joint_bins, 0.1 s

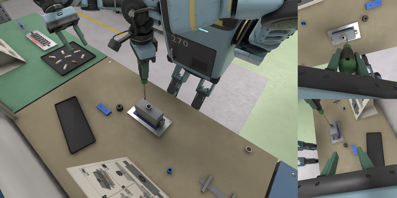R joints 107 59 -60 93 120 -88 -45, 503 -261 1165, 6 66 -75, 100 -9 1, 49. L joints 152 10 -112 94 130 -77 42, 427 0 1133, 0 0 -100, -49 -87 0, 33. Torso joints 449. Base. Camera 731 288 1504, -47 -41 -78, -65 76 -1

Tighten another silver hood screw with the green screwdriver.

128 128 128 128 128 128 128 113 133 122 121 126 135 134 167 1 128 128 128 128
